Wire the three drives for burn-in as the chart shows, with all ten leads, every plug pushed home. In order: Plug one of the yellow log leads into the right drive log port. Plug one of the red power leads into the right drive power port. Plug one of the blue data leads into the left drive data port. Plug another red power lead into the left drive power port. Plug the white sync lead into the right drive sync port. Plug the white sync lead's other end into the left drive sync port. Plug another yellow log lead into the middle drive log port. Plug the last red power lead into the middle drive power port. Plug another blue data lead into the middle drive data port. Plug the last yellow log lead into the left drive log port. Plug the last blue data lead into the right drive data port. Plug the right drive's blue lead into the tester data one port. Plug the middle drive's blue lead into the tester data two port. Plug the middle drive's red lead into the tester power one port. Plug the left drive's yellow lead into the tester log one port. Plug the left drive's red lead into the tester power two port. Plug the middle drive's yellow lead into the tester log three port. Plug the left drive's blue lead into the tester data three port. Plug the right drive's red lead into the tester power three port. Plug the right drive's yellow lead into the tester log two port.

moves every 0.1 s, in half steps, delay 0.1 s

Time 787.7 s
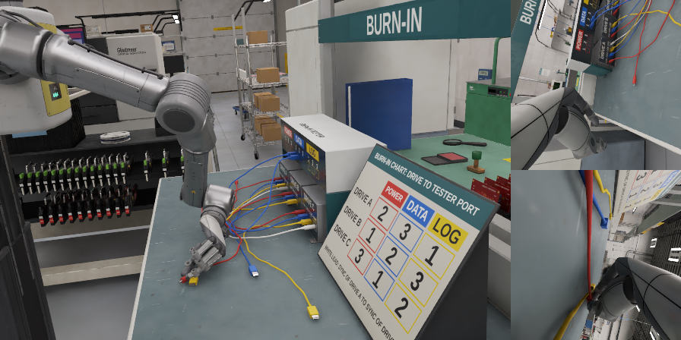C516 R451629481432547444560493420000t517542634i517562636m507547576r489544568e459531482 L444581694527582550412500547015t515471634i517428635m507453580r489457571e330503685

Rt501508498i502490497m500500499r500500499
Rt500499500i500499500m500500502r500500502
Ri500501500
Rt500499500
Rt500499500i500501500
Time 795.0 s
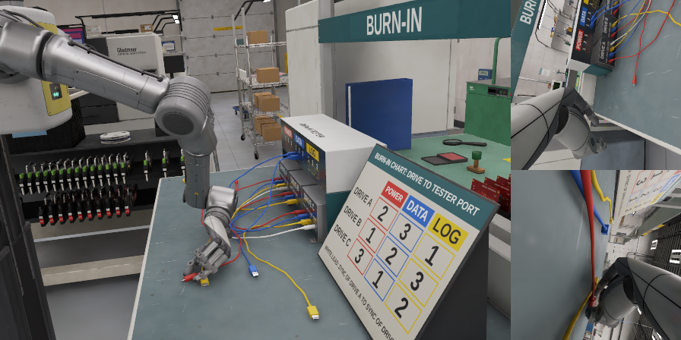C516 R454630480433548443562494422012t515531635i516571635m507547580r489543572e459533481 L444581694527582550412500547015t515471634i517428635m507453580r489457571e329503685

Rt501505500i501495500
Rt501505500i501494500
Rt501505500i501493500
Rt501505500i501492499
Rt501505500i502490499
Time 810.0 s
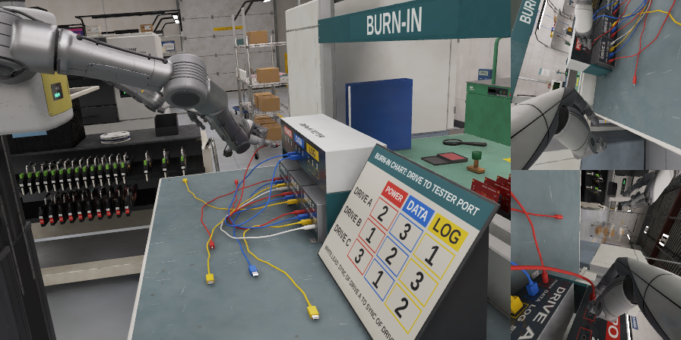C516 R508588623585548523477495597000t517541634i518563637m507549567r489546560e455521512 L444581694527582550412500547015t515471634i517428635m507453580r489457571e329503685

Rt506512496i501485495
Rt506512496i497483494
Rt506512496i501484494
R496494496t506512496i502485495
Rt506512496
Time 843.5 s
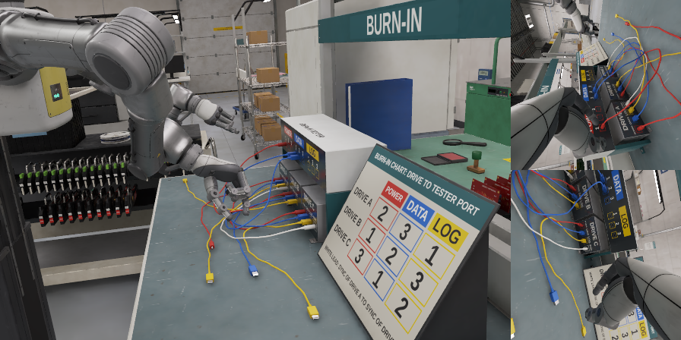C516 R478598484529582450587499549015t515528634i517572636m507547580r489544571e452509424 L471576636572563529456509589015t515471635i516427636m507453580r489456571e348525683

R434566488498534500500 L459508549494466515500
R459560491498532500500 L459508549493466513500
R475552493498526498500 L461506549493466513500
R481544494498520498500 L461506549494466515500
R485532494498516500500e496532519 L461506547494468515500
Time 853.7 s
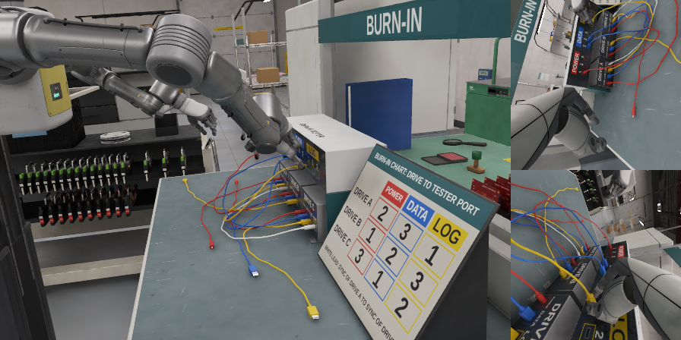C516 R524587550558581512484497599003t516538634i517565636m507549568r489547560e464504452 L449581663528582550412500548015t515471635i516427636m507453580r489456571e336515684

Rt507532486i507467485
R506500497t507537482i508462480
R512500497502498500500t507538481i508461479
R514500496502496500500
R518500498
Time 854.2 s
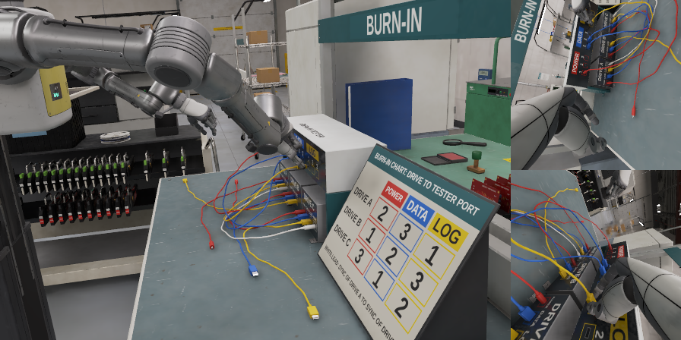C516 R525587550557581513482496598002t517539634i517565636m507549568r489547560e464505452 L449581663528582550412500548015t515471635i516427636m507453580r489456571e336515685

R520502498502498498500
R520502500502498498500
R518502502500502498500t505537481i508459477
R510500501498506498500t505537482
R504500502498506498500t505537482
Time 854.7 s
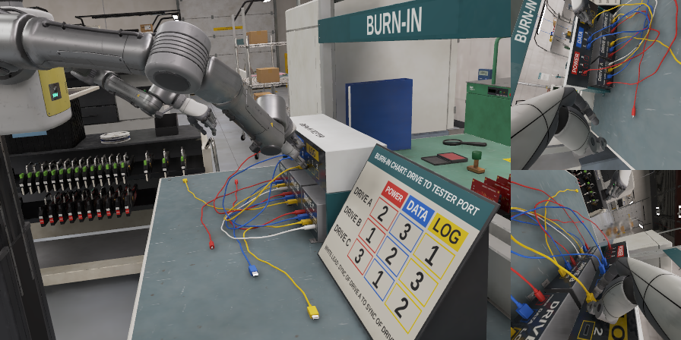C516 R526587550557581514482496598002t517539634i517564636m507549568r489547560e464507453 L449581663528582550412500548015t515471635i516427636m507453580r489456571e337516684

R498498498t505537482
R496498496t505537481i508460478
R494498497t505537481
Rt505538481
Rt504535483i507463480
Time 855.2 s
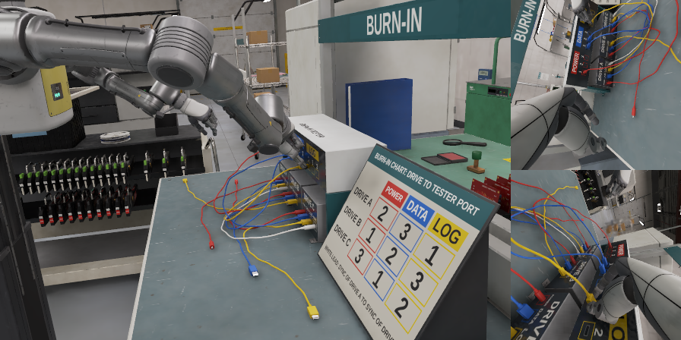C516 R526587550558580512484497599002t517538634i517564636m507549568r489547560e465505453 L449581663527582550412500548015t515471635i516427636m507453580r489456571e337515685

Rt503527489i506470487m500500499r500500499
Rt502520493i504477491
Rt502517494i503481493
Rt500506498i501493498r500500501
R496494496t500501500i500500499m500500501r500500501
R487482495t500500499i500501500
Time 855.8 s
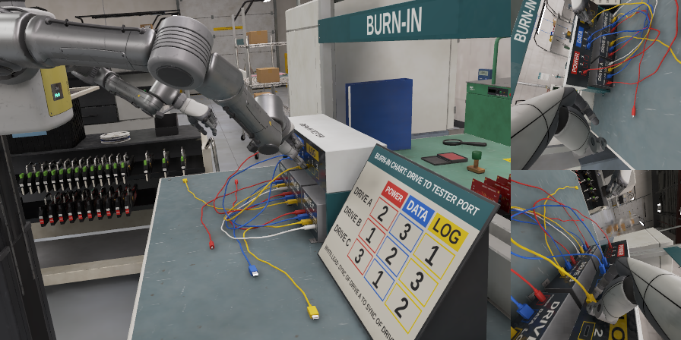C516 R526587550558580512483497599004t516537634i517565636m507549567r489547559e465505453 L449581663528582550412500548015t515471635i516427636m507453580r489456571e336515685

R475468495
R461454493t500500499i500501500
R453448491t500496500i500503499m500499505r500498504
R454452489t499494500i500505499m500499504r500497507
R463464490t499495501m500499508r500497507
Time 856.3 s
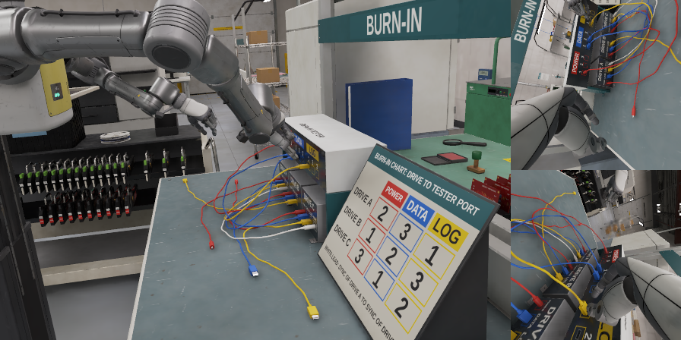C516 R519578549558580512484497599005t516536634i517567636m507548569r489546561e464495449 L449581663528582550412500548015t515471635i516427636m507453580r489456571e336515684

R477480495i499502500r500499506
R492492497r500500504
Rm499500502r500500503
Rm499500502
R496498498498500500500m499500502
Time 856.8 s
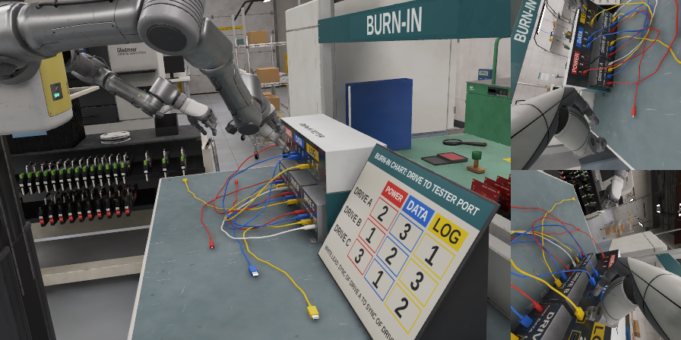C516 R514574548558580512484497599012t515531635i516571635m507547576r489544570e464489447 L449581663528582550412500548015t515471635i516427636m507453580r489456571e336515684

R481494496492504499500m500500502r500500501
R467492494487508495500m500500502e507434545
R449488494479512492500m500500502e504400570
R437486491473514491500e497382597
R430486486467518492500e489386614
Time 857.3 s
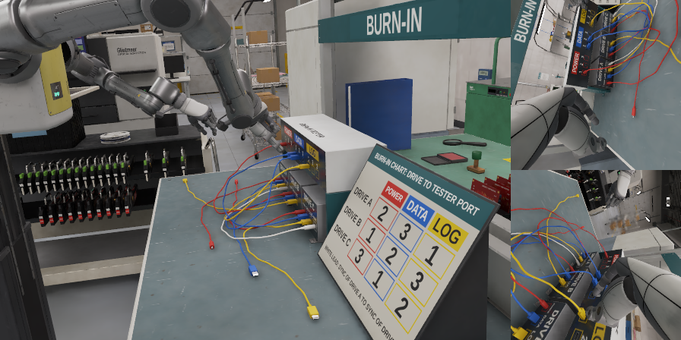C516 R508573547561579502488506599012t515531635i516571635m507547579r489544571e465476455 L449581663528582550412500548015t515471635i516427636m507453580r489456571e336515684

R430486484467520490500e483406613
R429494480469524490500e487446596
R433504478475530489500e495486575
R445516478486534487500e508528549
R457528479494536487500e516556534
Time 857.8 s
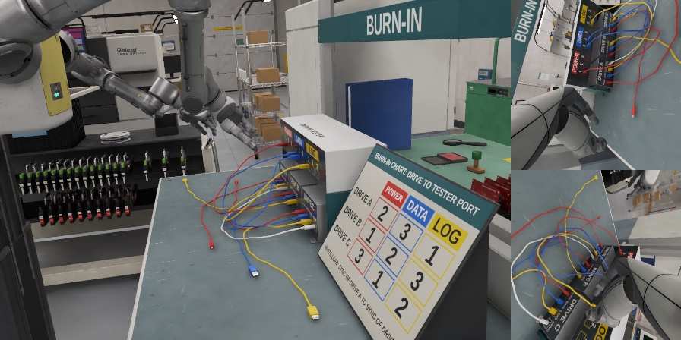C516 R491570542565570471509531595012t515531635i516571635m507547580r489544572e462458478 L449581663528582550412500548015t515471635i516427636m507453580r489456571e336515684

R465534480502538486500e516562534
R470536481506538485500
R470536483508536485500
R472536485509536487500
R472538483509536487500
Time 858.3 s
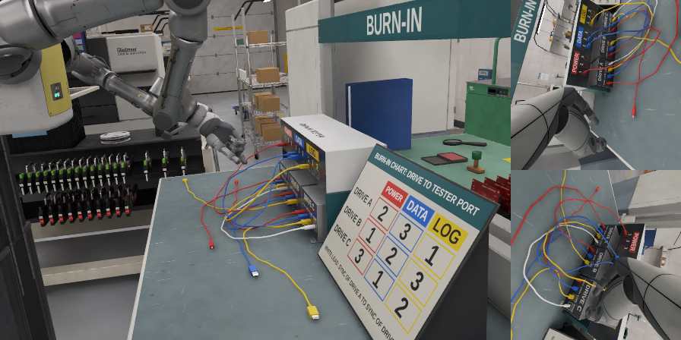C516 R482579537559564451543526586012t515531635i516571635m507547580r489544572e466472485 L449581663528582550412500548015t515471635i516427636m507453580r489456571e336515684

R474538481508536485500e502564538
R474536481508536485500e500566534
R474536483508536485500e498570530
R474538483509536487500
R472542481511536487500
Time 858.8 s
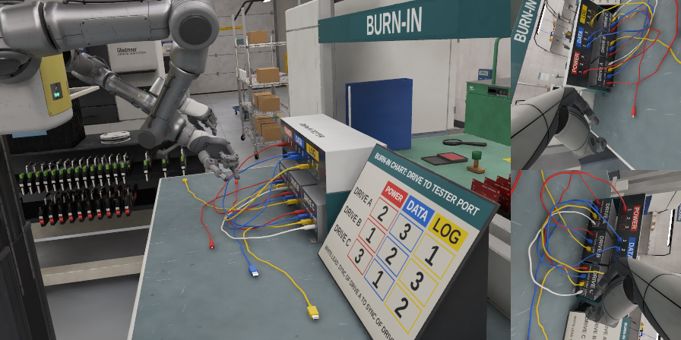C516 R475588532549562438571512569012t515531635i516571635m507547580r489544572e466490493 L449581663528582550412500548015t515471635i516427636m507453580r489456571e336515684

R469550479513536488500
R467560480515534492500
R465570478517532494500e486586498
R463574478518532496500e483584494
R466568482518528498500e483576490
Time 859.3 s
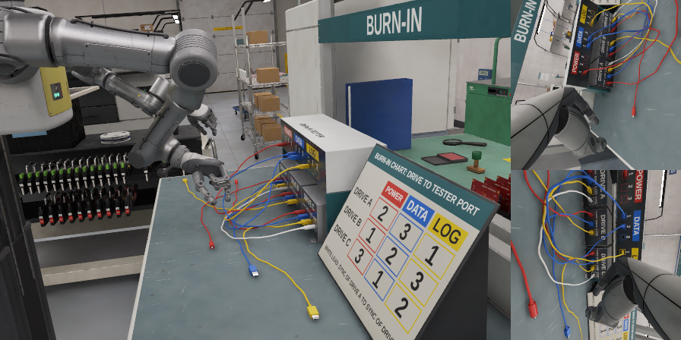C516 R467603527533567433590499543012t515531635i516571635m507547580r489544572e464511493 L449581663528582550412500548015t515471635i516427636m507453580r489456571e336515684

R470560483516522498500e484564486
R476546487512516499500e487546489
R483532490508512499500
R491516493506506499500
hold
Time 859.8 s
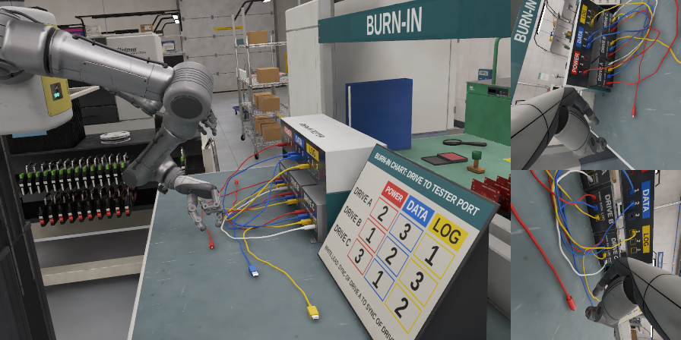C516 R460618524521574437597493524012t515531635i516571635m507547580r489544572e460527490 L449581663528582550412500548015t515471635i516427636m507453580r489456571e336515684

hold
hold
R498510500486500498500
R500524502473498493500
R500530502467498492500
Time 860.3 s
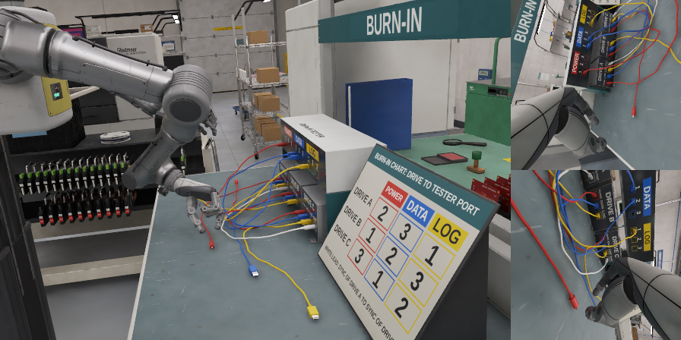C516 R460619523522573435597493524012t515531635i516571635m507547580r489544572e460528491 L449581663528582550412500548015t515471635i516427636m507453580r489456571e336515684

R498530500467498494500
R498530500469498494500
R500534500475498495500e465534546
R500530500485500496500
R498524498
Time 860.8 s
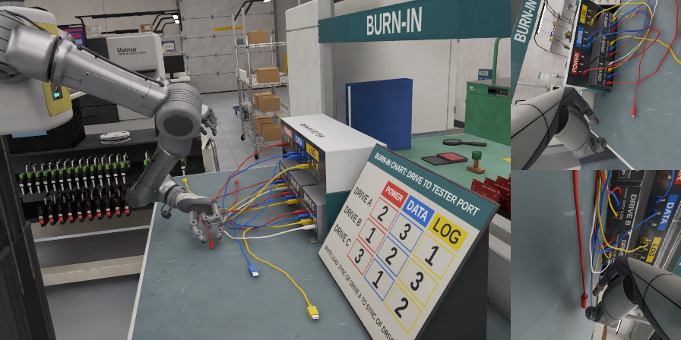C516 R460627523526550417596495527012t515531635i516571635m507547580r489544572e451538504 L449581663528582550412500548015t515471635i516427636m507453580r489456571e337515684

R498514498
hold
hold
Rt500503500i500498500
Rt501506500i501495500
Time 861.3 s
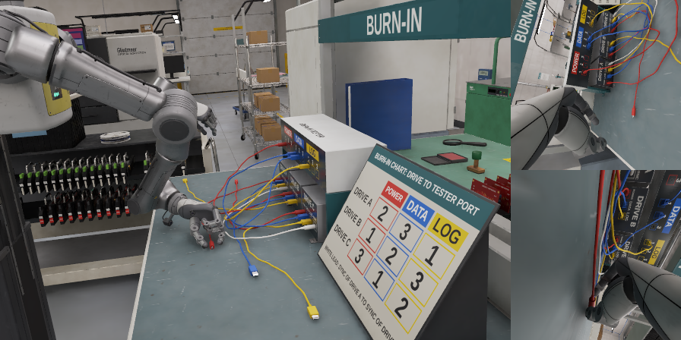C516 R460630524526547416596494527012t515530635i516571635m507547580r489544572e449541506 L449581663528582550412500548015t515471635i516427636m507453580r489456571e337516684

Ri501495500
Rt501508499i500494500
Rt501509499i500495500
Ri500495500
Rt502509499i501494500
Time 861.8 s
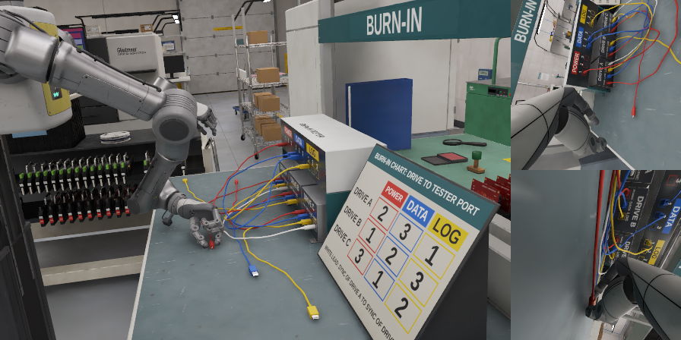C516 R460630524526547416596495527006t515532636i517563636m507547580r489544572e449541506 L449581663528582550412500548015t515471635i516427636m507453580r489456571e337516684

Rt502510499i501494500
Rt502511499i501494500
Rt502510497i501495498
R500502496t502516494i502489495m500500498r500500497
Rt503523492i503483493m500500496
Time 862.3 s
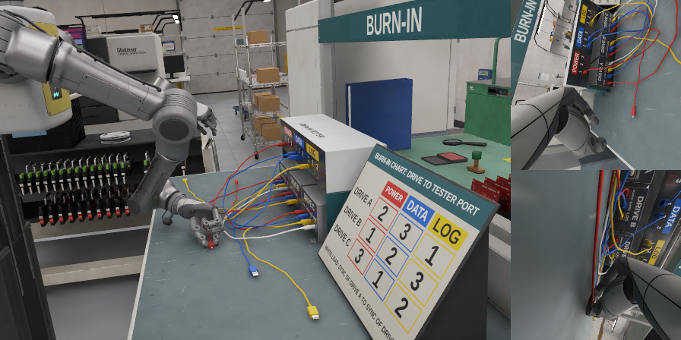C516 R460630524526547416596495527003t516534636i518559636m507547580r489544572e449541506 L449581663528582550412500548015t515471635i516427636m507453580r489456571e337516684

Rt503524492i503483493r500500497
Rt503523493m500500497r500500497
Rt502522493m500500497r500500497
Rt503522493m500500497r500500497
Rt503522493m500500497r500500497
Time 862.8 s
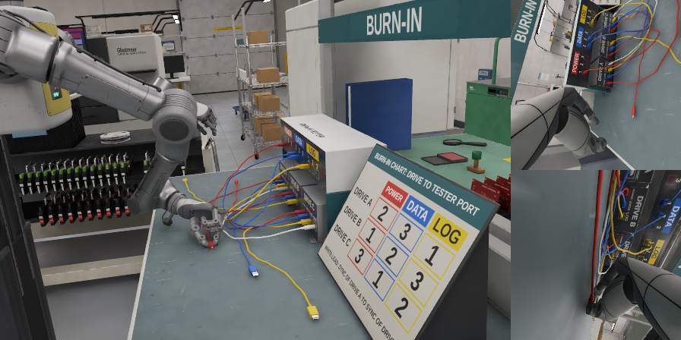C516 R460630524526547416596494527001t516535635i519558636m507547575r489544566e449541506 L449581663528582550412500548015t515471635i516427636m507453580r489456571e337516684

Rt503525491i502481491m500500497r500501497
R500496498t504528489i503478489m500500497r500501497
R498490500502498502500t504529489i502477489m500500497r500501497
R493478509503494506500t503528489m500501497r500501498
R496450515500490504500t503524492i501479491r500501498
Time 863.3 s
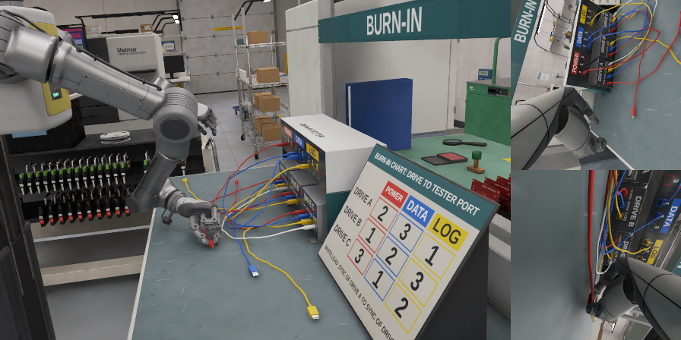C516 R460628524527548416596494528000t516536635i519559636m507547570r489545562e449540506 L449581663528582550412500548015t515471635i516427636m507453580r489456571e337516684

R491426523501484506500t501517495i502486495m500501498r500501499e527440511
R490412531499478506500t501519494i503483493m500501499r500501499e528426519
R497408545499472508500t501521493i504480491e525420523
R505416560501468508500t500524492i504477490e519420526
R516436571503466506500t501526490i505475488e510426533
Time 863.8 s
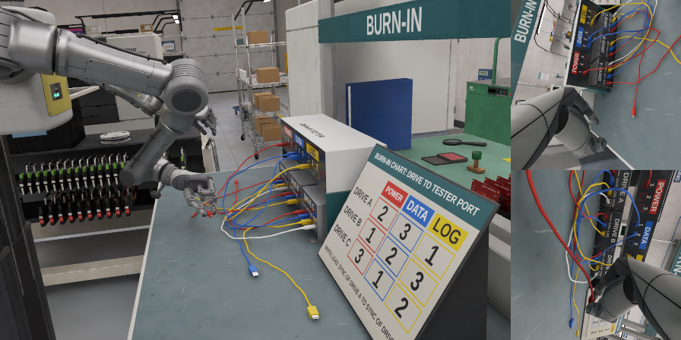C516 R460608533540550423589500546002t516536635i518559635m507549568r489546560e456524508 L449581663528582550412500548015t515471635i516427636m507453580r489456571e336515685

R523454574503464506500t500528489
R527464575503462506500t500527489
R529468575505462505500t499527490i504475488
R529468577507462505500t499527490e506456503
R531468577507462505500t498527490e513484476
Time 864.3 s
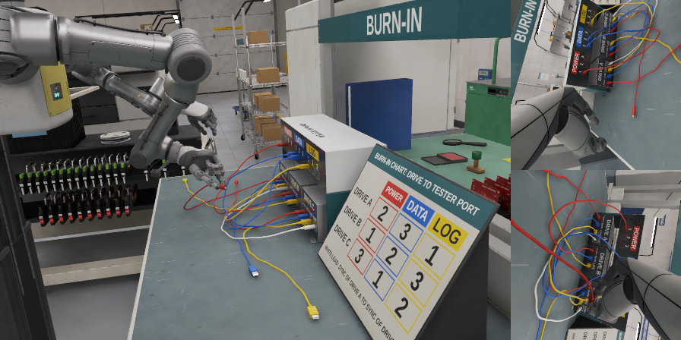C516 R467598555560554441568503573001t516536635i518559636m507549568r489546560e458507515 L449581663528582550412500548015t515471635i516427636m507453580r489456571e337515685

R531470575507462505500t497527490e519508454
R533470573507462505500t497527490e520518443
R533468575507460505500t497527490e515508456
R535470574507460505500t497527490
R533470575507460505500t496527490
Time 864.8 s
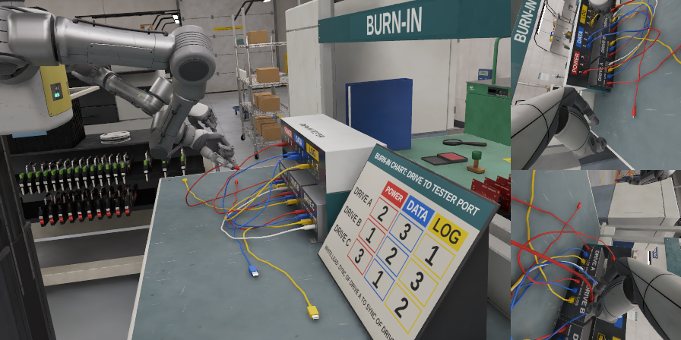C516 R476590576573560467540502592001t516537635i519559636m507549568r489546560e462506506 L449581663528582550412500548015t515471635i516427636m507453580r489456571e337515685

R533468575507460505500t496527490
R535470574507460505500t496527490e505470493
R539474572507460505500t495527490e504478496
R546486569508460501500t495527489e502500496
R556500564508462497500t494526489
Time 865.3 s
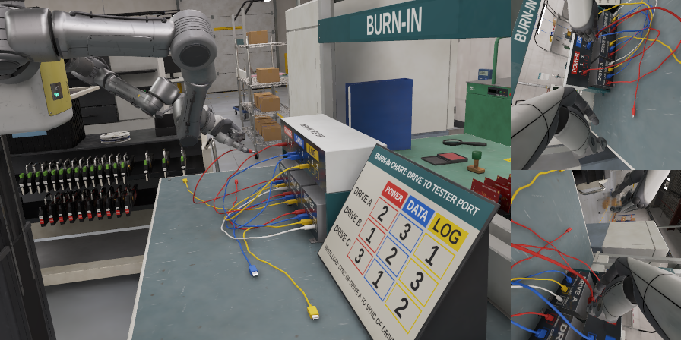C516 R486583598577563496506499600001t516536635i519559636m507549568r489546560e463498505 L449581663528582550412500548015t515471635i516427636m507453580r489456571e336515684

R565516557509464493500t494526489
R570524548509466489500t494526490
R568524530508476485500t493526490
R560516515506486481500t493527490e485574496
R545508507504494483500t493527490
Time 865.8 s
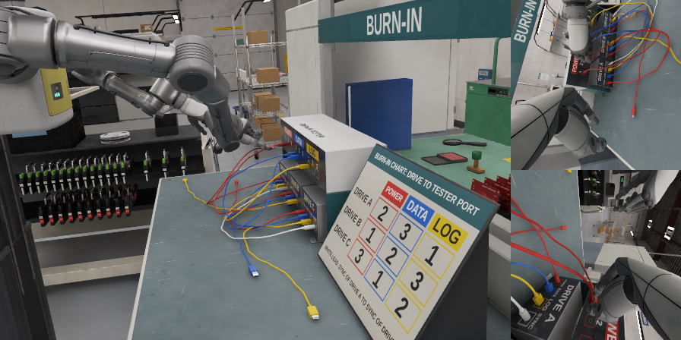C516 R503587612581555520479495598001t516536635i519559636m507549568r489546560e461512504 L449581663528582550412500548015t515471635i516427636m507453580r489456571e336515684

R529502503505498487500t493527490
R514500498t493524491i502478490
R504498496502500498500t496517495i501486494
Rt496514496i500489496
Rt496514496
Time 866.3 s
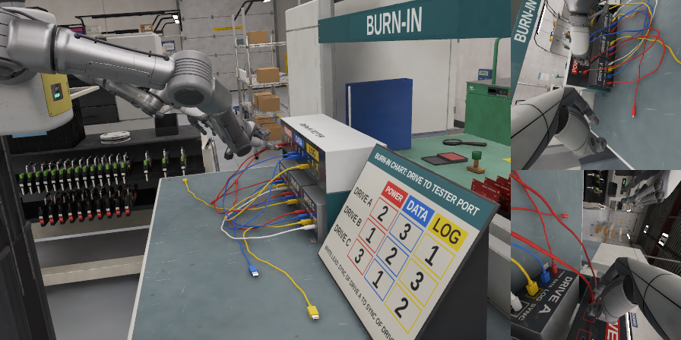C516 R509588614585548522477495597002t516536635i519559636m507549568r489546560e460520503 L449581663528582550412500548015t515471635i516427636m507453580r489456571e336515685

Rt497515496i501488496
Rt497515495
Rt496515496i502487495
Rt496514496
Rt496514496
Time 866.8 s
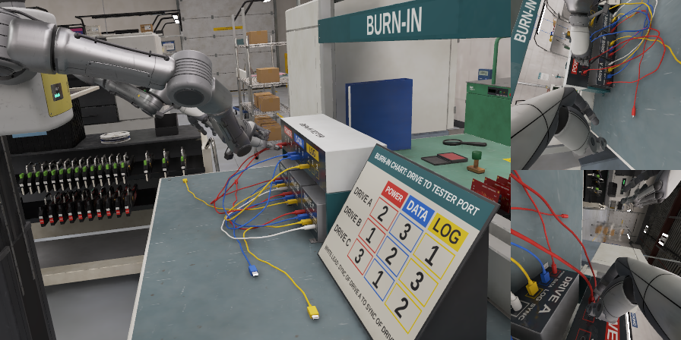C516 R509588614585548522477495597002t516535635i518559636m507549568r489546560e460519503 L449581663528582550412500548015t515471635i516427636m507453580r489456571e336515685

Rt496515495
Rt496515495
Rt496515495
Rt496515495
R500496498t496516495i502487495
R504496498t496517495
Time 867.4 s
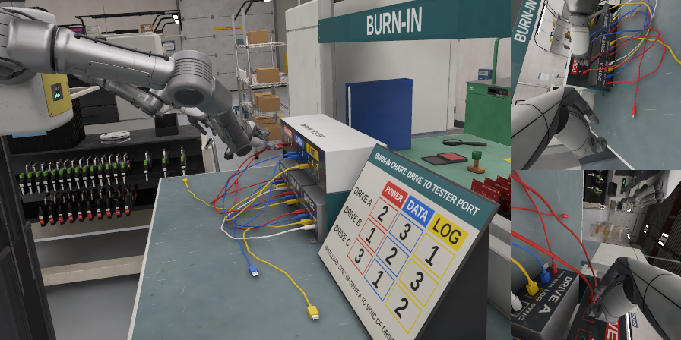C516 R509588613585548522477495597002t516535635i518559635m507549568r489546560e460519503 L449581663528582550412500548015t515471635i516427636m507453580r489456571e336515685

R506496499t496517495
R508496499t496517495
R508496499t496516495
R506498497t496516495
R504498498t496516495
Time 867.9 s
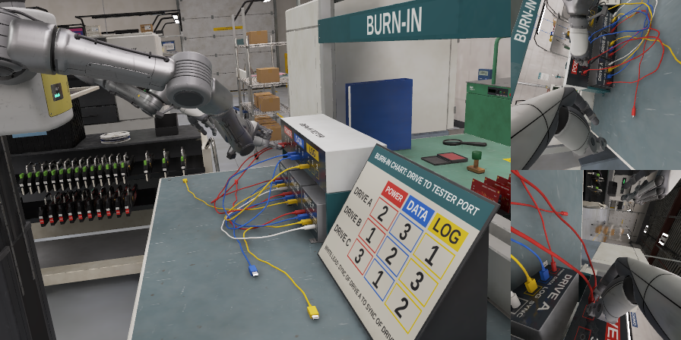C516 R511587614585548522477495597002t516535635i518559636m507549568r489546560e459520504 L449581663528582550412500548015t515471635i516427636m507453580r489456571e336515685

R506498497t496516495
R506496499t496516495
R504496500t496516495
R504496500t496516495
Rt496519494i503484493
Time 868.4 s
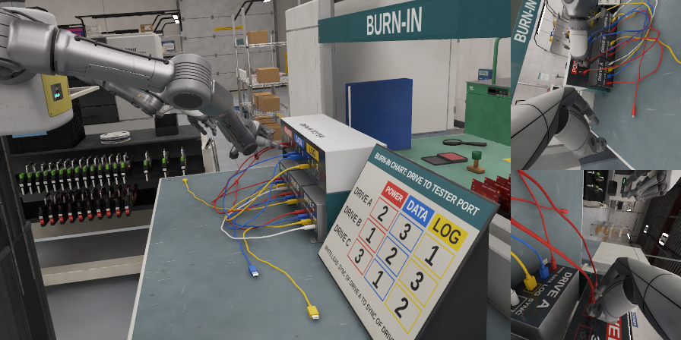C516 R513588614585548522477495597002t516535635i518559635m507549568r489546560e459522504 L449581663528582550412500548015t515471635i516427636m507453580r489456571e336515685

Rt496522493i504481492
Rt496525491i504478490
Rt496527490
Rt497530488i495481491
Rt497531488i501475488
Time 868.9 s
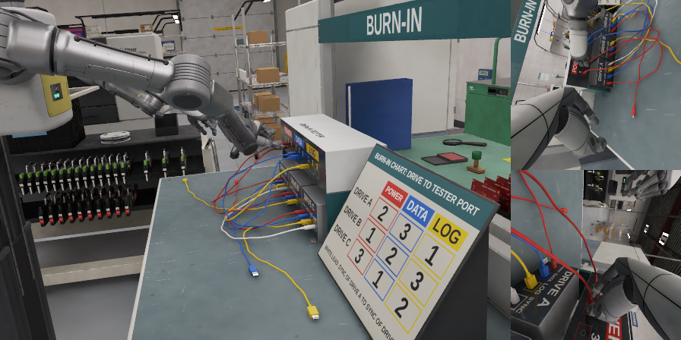C516 R514588614585548522478495597001t516536635i522558636m507549568r489546560e459522504 L449581663528582550412500548015t515471635i516427636m507453580r489456571e337515685

Rt497530488i504473486
Rt496530488i505471485
R500496496t495530488
R502496498t497539482i506464479
R504496498t498541480i506463477
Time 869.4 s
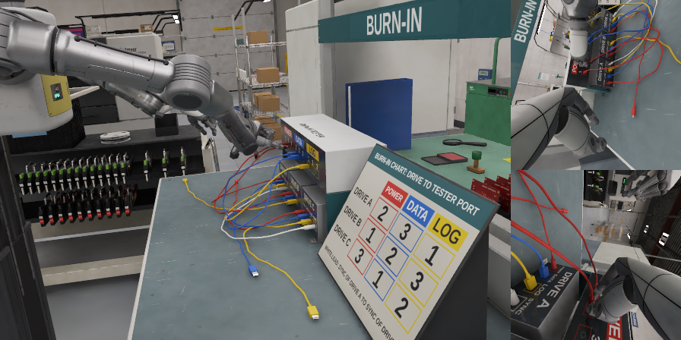C516 R513588614585548522477495597001t516536635i519558635m507549568r489546560e459522504 L449581663528582550412500548015t515471635i516427636m507453580r489456571e337515685

R508494497t498541480
R510494499t497541480
R512496499t497541480i506462476
R514496498t496540480
R516496498t496540480
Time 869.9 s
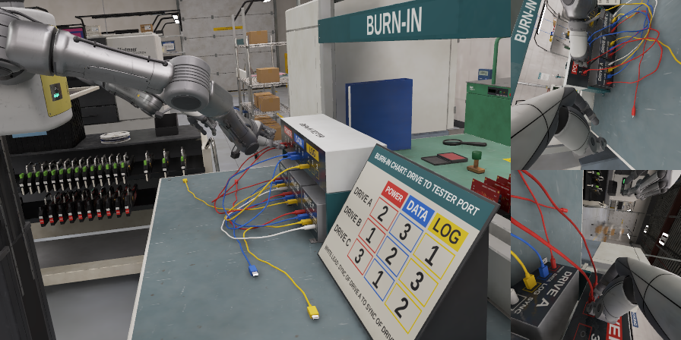C516 R514588614585548522477495597001t516537635i519558635m507549568r489546560e458523504 L449581663528582550412500548015t515471635i516427636m507453580r489456571e337516685

R516494498t496540480
R518494498t495540480
Rt495540480
Rt505541480i506464478
Rt505541480
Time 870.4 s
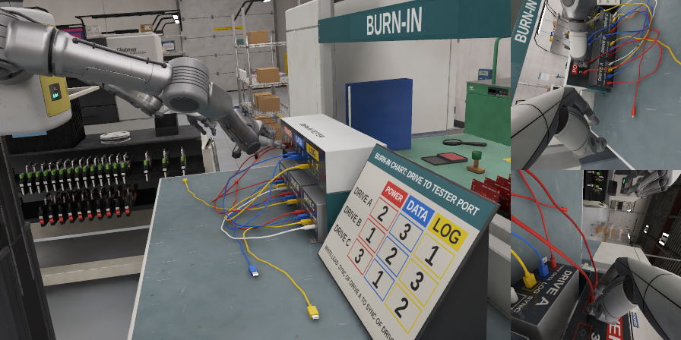C516 R515587614585548522477495597001t516537634i519558635m507549568r489546560e458523505 L449581663528582550412500548015t515471635i516427636m507453580r489456571e337516685

Rt505541480
Rt506541480
Rt506541480
R506496497t506541480
R504496496t506541480
R500496496t506541480i507464478
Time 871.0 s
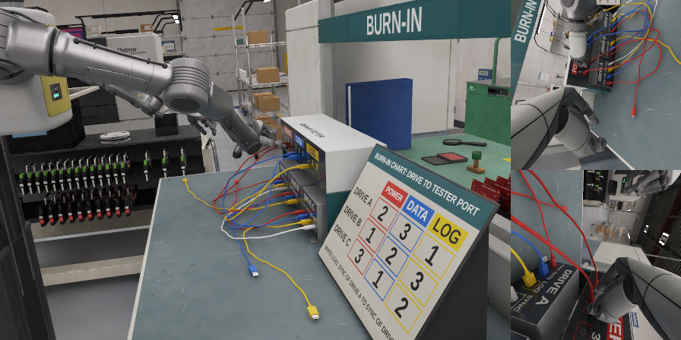C516 R516588614585548522477495597001t516537634i519558635m507549568r489546560e458523505 L449581663528582550412500548015t515471635i516427636m507453580r489456571e337516685

R497496494t505541480
Rt505541480
Rt505541480
R500494496t502522492i503480491
Rt500499500i500499500
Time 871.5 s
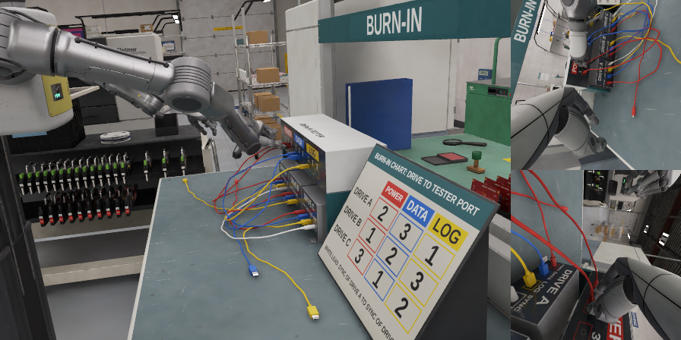C516 R515588614585548522477495597001t516537634i518558635m507549568r489546560e458523504 L449581663528582550412500548015t515471635i516427636m507453580r489456571e337515685

Ri499500500
Rt500499500i496500499
Ri499500499
Rt500499500i500500499
Rt499495499i499504499m500500501r500500501
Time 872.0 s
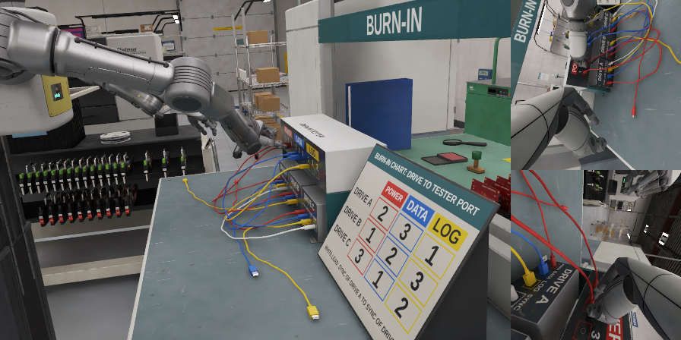C516 R516587614585548522477495597004t516535635i518561636m507549568r489546560e458523504 L449581663528582550412500548015t515471635i516427636m507453580r489456571e337515685

Rt499494499i498508499m500501504r500498505
Rt499497500i498508500m500498507r500497507
Rt500501501i499504501m500498509r500497507
R492488497r500499506e501486506
R481474496i500499500m500501504r500500504
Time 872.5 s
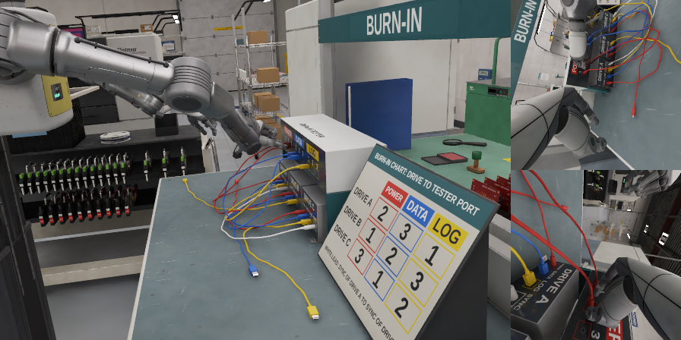C516 R516587614585548522477495597011t515531635i516569636m507547576r489543567e458523504 L449581663528582550412500548015t515471635i516427636m507453580r489456571e336515685

R467460494m500500502
R455452491m500500502
R452450489t500501499m500500502r500500501
R456458489e510442503
R469470492e507462505
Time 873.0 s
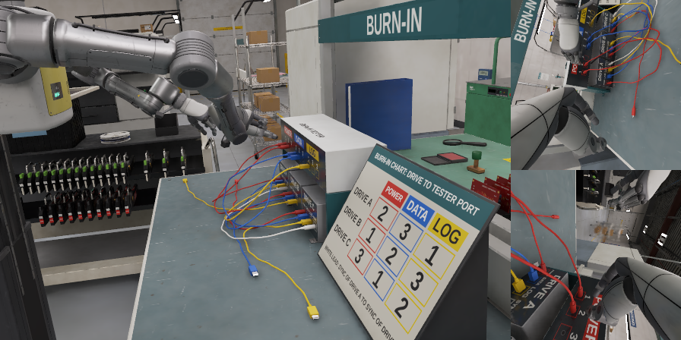C516 R506577613585548523477495597009t516533634i516568635m507547580r489543571e462510502 L449581663528582550412500548015t515471635i516427636m507453580r489456571e336515684

hold
R496496496
hold
hold
R488498479502504502500t499496500i500504500
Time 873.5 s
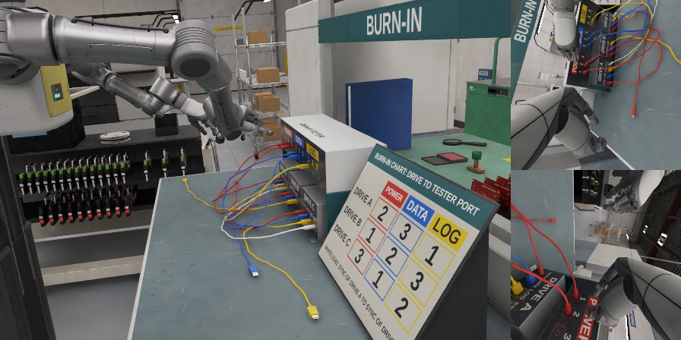C516 R504574612585548522477495597009t516533634i516568635m507547580r489543571e463504502 L449581663528582550412500548015t515471635i516427636m507453580r489456571e337515685

R477496458507508505500
R466496434511510509500
R460498416513514511500e513504436
R455498407515516510500e510508430
R452498403515516510500e507512425
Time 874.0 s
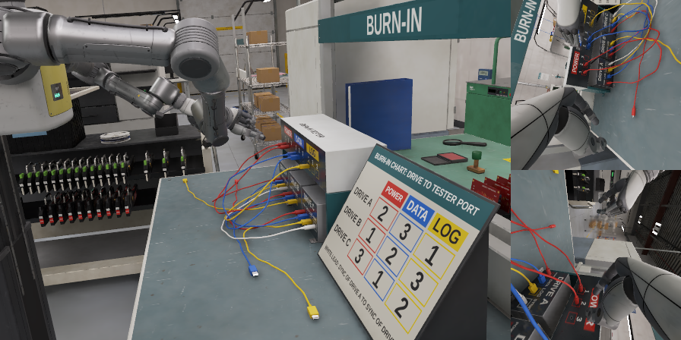C516 R495574595583552519488484598014t515529634i517572635m507547580r489543571e466504487 L449581663528582550412500548015t515471635i516427636m507453580r489456571e336515684

R452500401514516513500e504516417
R456498398512518513500e500516417
R464498396509520511500e497514420
R472502395507520511500e493510422
R481504391503520510500e491500427
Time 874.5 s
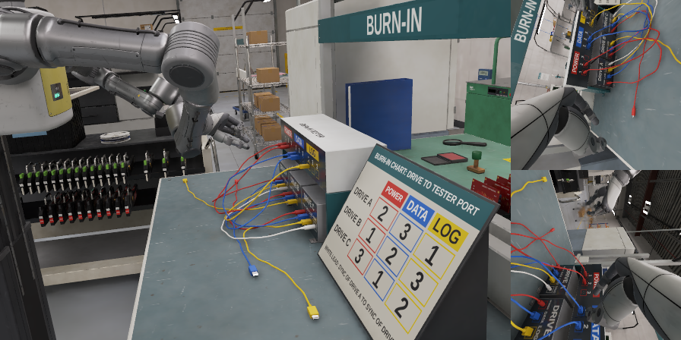C516 R485574571580559513504474596014t515529634i517572635m507547580r489543571e467507469 L449581663528582550412500548015t515471635i516427636m507453580r489456571e336515685

R487504391499520510500e489494425
R491504392495520511500e487488425
R497504392495522511500e483488425 L498498498500498500500
R514506394495522511500e481480426 L492502501500492500500
R530506396495520511500e479470426 L487508506500484500500
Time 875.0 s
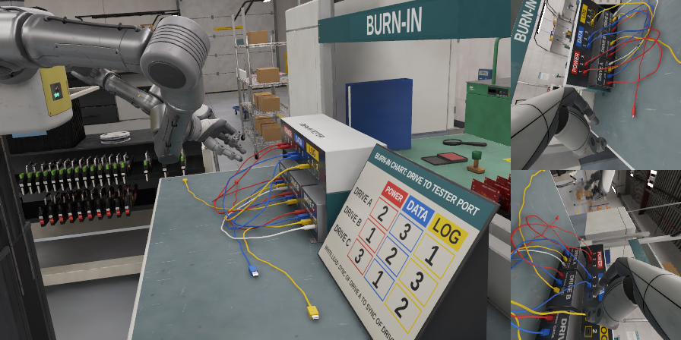C516 R483576543574567498523476594014t515529634i517572635m507547580r489543571e463505448 L449581663527582550412500547015t515471635i516427636m507453580r489456571e336516684

R538504397495520511500e475468428 L485516510500476500500
R538504397495522513500e472470431 L483522512502470500500
R534504397495522513500e470468435 L480526514502466500500
R528504396495520511500e469466439 L474530515502462500500
R520504395495520511500 L467530514502460502500
